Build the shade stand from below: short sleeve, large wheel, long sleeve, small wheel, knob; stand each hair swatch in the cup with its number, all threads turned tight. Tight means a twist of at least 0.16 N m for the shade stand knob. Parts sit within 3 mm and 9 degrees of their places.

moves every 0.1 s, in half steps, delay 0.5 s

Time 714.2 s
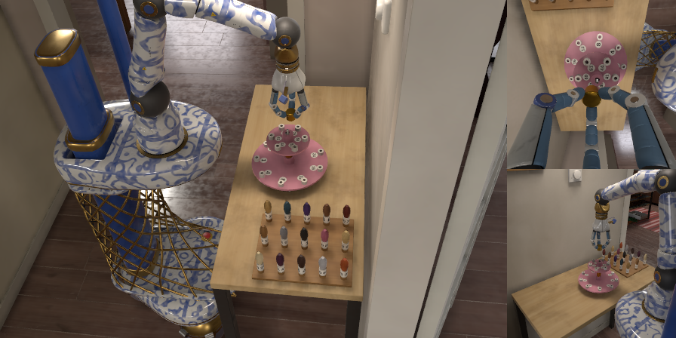C547 R505755537501600500423501564024t500480646i517510647m483510646e429667542

R499516501m518488489
hold
hold
hold
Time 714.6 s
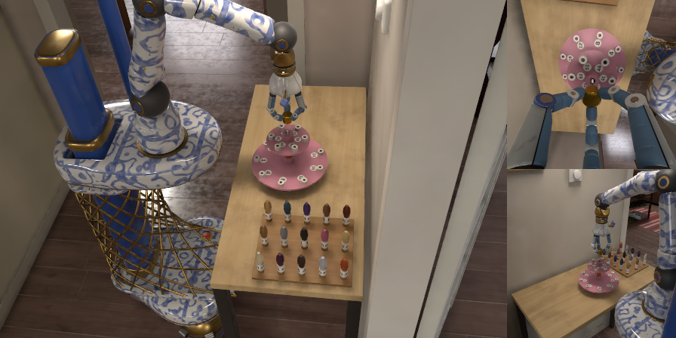C547 R503761538500600500416500554024t500480646i517510647m483510646e428666543

R499506499
R500514497
R500520497
R500522500
R499518501
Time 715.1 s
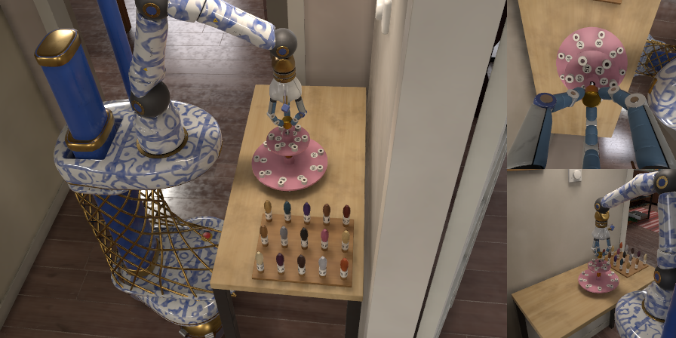C547 R503764538500600500415500553024t500480646i517510647m483510646e430667542

R499514501501504499500
R500506500501526499500
R500500500500552500500
R500500500500578500500
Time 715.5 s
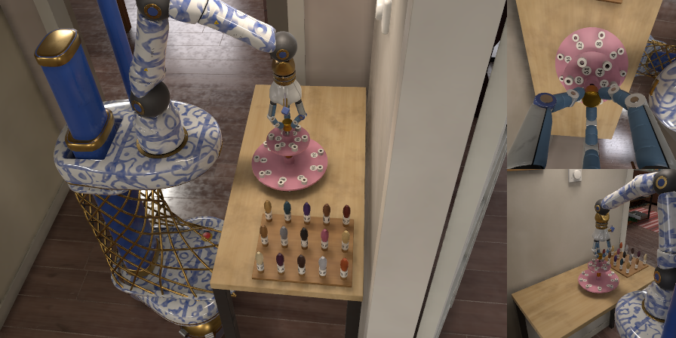C547 R503767538500600500415500553024t500480646i517510647m483510646e431667541

R500500500501596501500
R500500500501604501500
R500500500501606501500
R500500500500606500500
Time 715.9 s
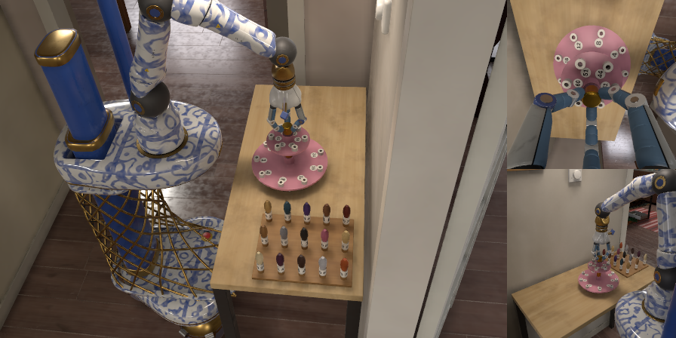C547 R503770538500600500419500559024t500480646i517510646m483510646e432668541

R500500500500606500500
R500500500500608500500
R500500500501608501500
R500500500501606501500
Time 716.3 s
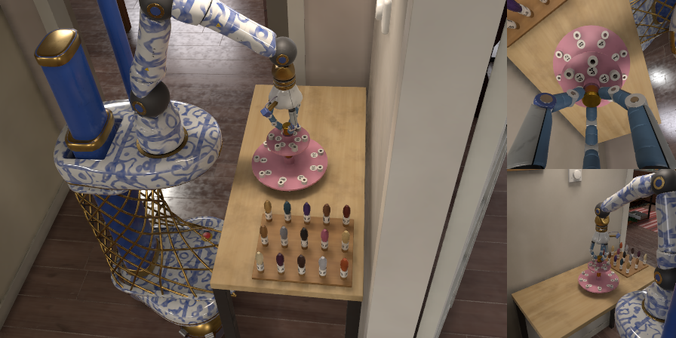C547 R503770538500600500471500596024t500480646i517510646m483510646e432668542

R500500500500606500500
R499500501501606499500
R499500501501606499500
R500500500500606500500
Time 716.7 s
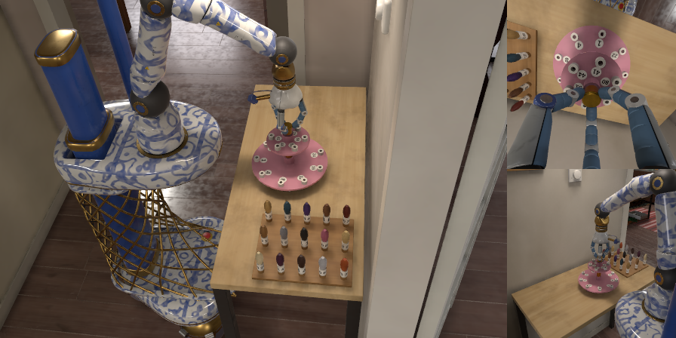C547 R503770538500600499546500589024t500480646i517510646m483510646e432667544

R500500500501606501500i481486488m518487489
R500500500501606499500
R500500500500606500500
R499500501500606500500
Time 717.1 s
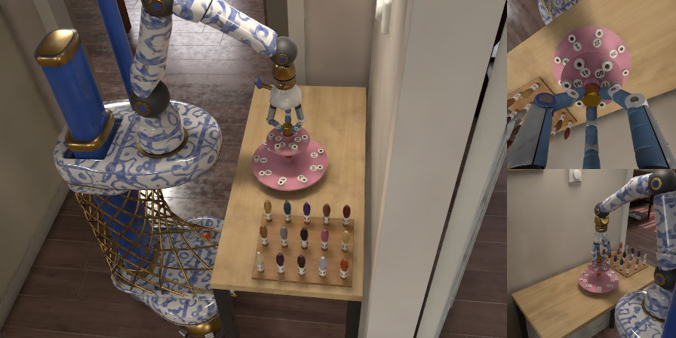C547 R503770538500600500595500531024t500480646i517510646m483510646e433667546

R500500500500606500500
R500500500500606500500
R501500501500606500500
R500500500501606499500
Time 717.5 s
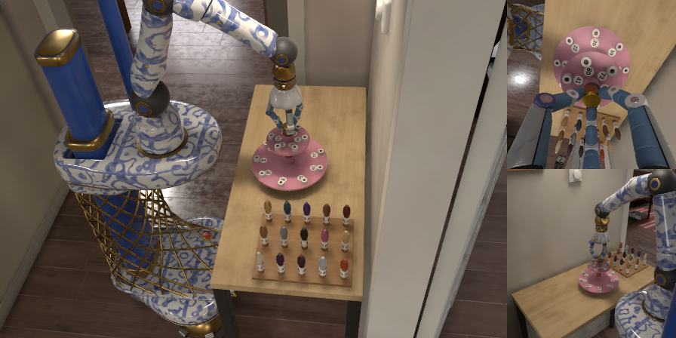C547 R503770538500600500590500456024t500480646i517510646m483510646e433667547

R500500500501606499500
R501500501500606500500
R501500501500606500500
R500500500500606500500
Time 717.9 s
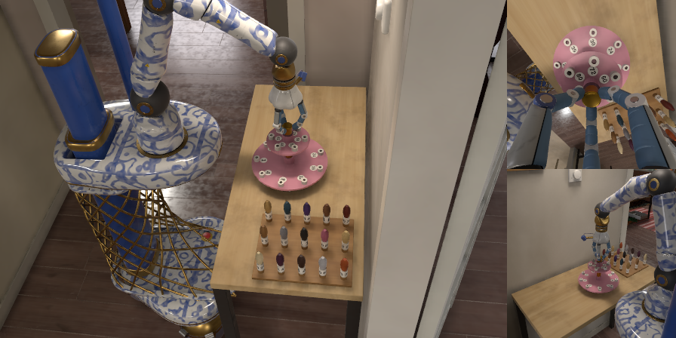C547 R502770538499600500534500406024t500480646i518510646m483510646e433667548

R500500500500604500500t500513494i485489492m514490492
R501500499500590500500t500504498i495496498m505497498
R501500499500570500500t500499500i500501500m499500500
R501500499500540500500t500499500i501501500m499501500
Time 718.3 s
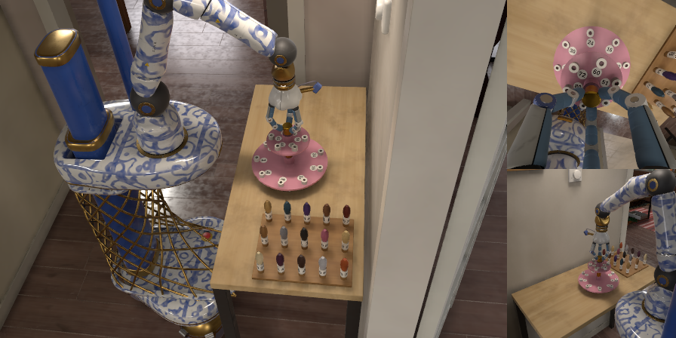C547 R502770538500600500459500409024t500480646i517510646m483510646e433667550

Rt500499500i501501500m499501500
R500500500t500498500i502501500m498500500
Rt500496500i504502500m497501500
Rt500496500m496502500
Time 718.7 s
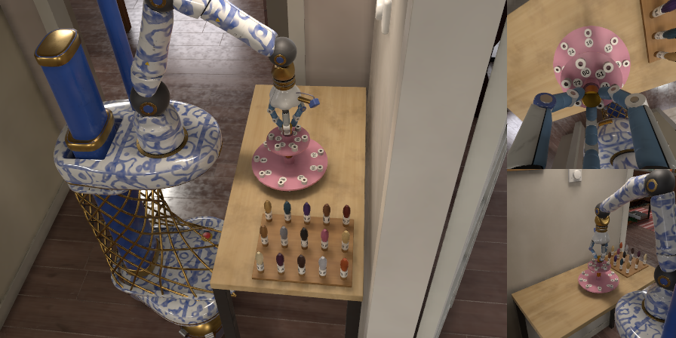C547 R502770538500600500409500459025t500479647i518510647m483510646e433667551

hold
R500500500500498500500m499501500
R499500501500492500500
R499500501500476500500
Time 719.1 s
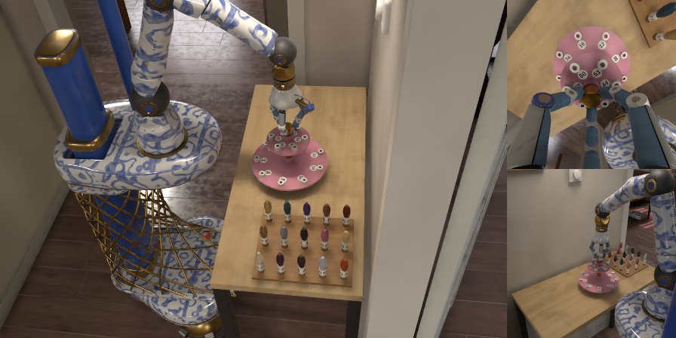C547 R503770538500600500403500476029t500477647i519511647m480512647e433667551

R500500500500456500500
R500500500500434500500
R500500500500412500500
R500500500500398500500
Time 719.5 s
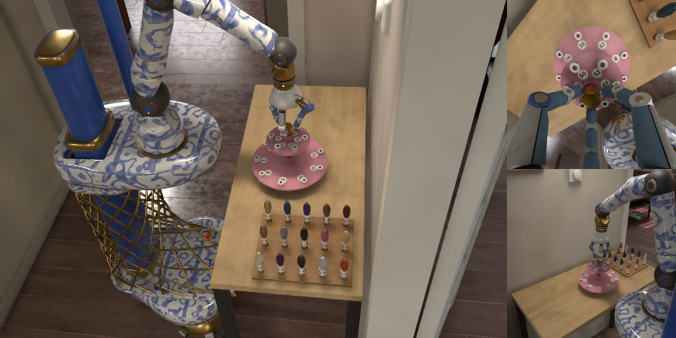C547 R503770538500600500403500476037t500473647i523513647m477513647e433667551

R500500500500394500500
R500500500500394500500
R500498500499394499500
R500498500499394499500
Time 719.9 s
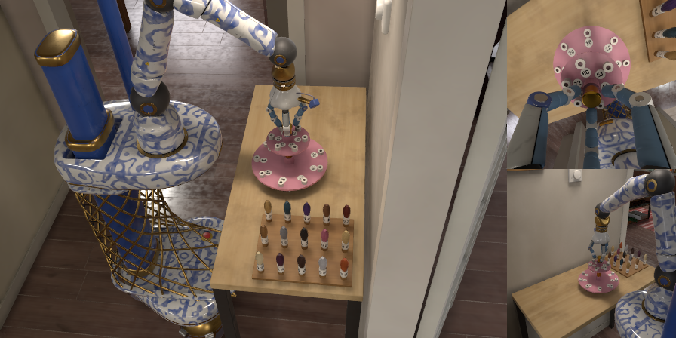C547 R502771538500600500415500448037t500473647i523513647m477513647e433667551

R500500500500394500500
R500500500500394500500
R500500500500392500500
R500500500500394500500
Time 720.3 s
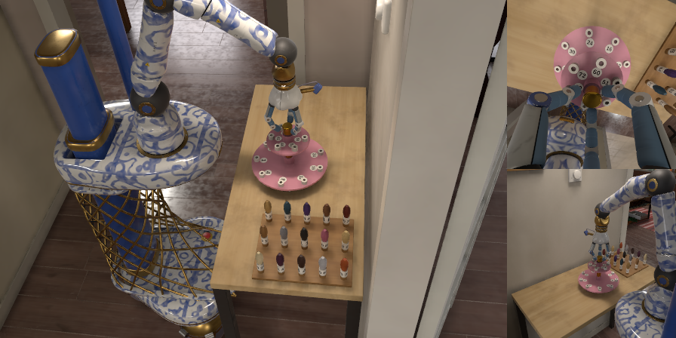C547 R502771538500600500474500404037t500473647i523513647m477513647e433667550

R500500500500394500500
R500500500500394500500
R500498500499394499500
R500500500499394499500
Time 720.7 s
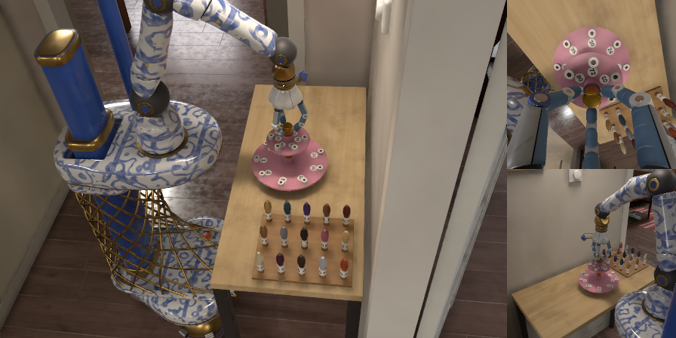C547 R503770538500600500549500413037t500473647i523513647m477513647e433667548

R500500500500394500500
R500500500499394501500
R500500500499394499500
R500500500499392499500
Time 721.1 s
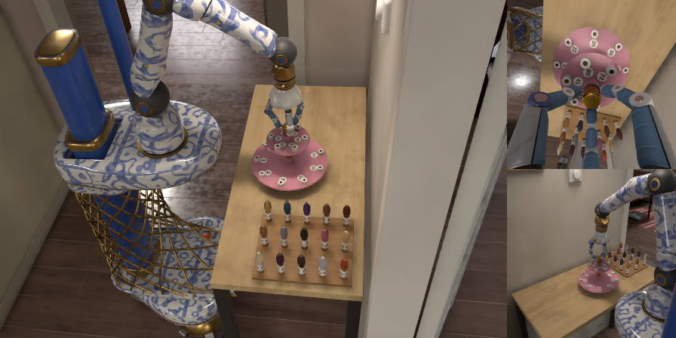C547 R502771538500600500596500471037t500473647i523513647m477513647e433667547

R500498500500394500500
R500498500500394500500
R500500500500394500500
R500500500499394499500
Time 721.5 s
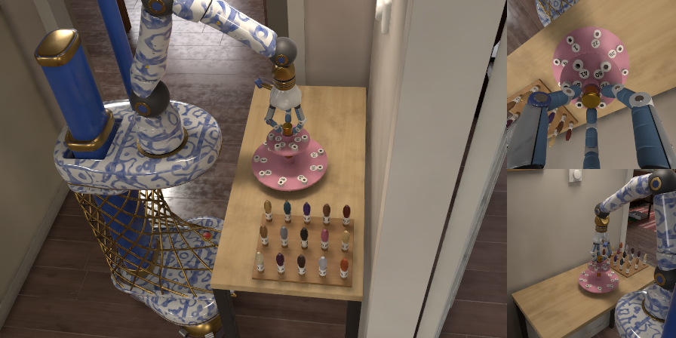C547 R503771538500600500589500546037t500473647i523513647m477513647e433667546

R500500500499394499500
R499498499499394499500
R499500499500394500500
R500500500500402500500t500505500i495497500m504497500
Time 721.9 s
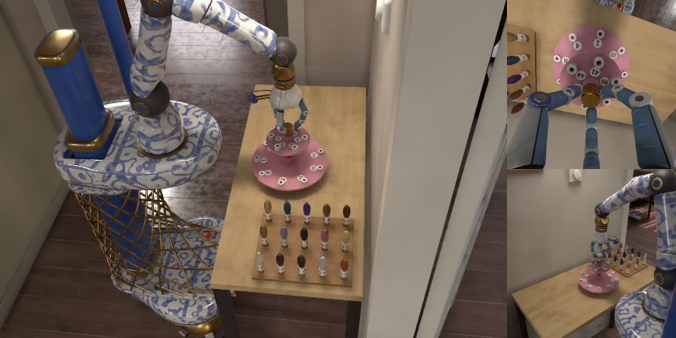C547 R503770538500600500530500595037t500473647i523513647m477513647e432667544

R500500500500420500500
R500498500499446499500t500505500i495497500m504497500
R500498500499474499500t500503500i495497500m505497500
Rt500500499i499499500m505498500
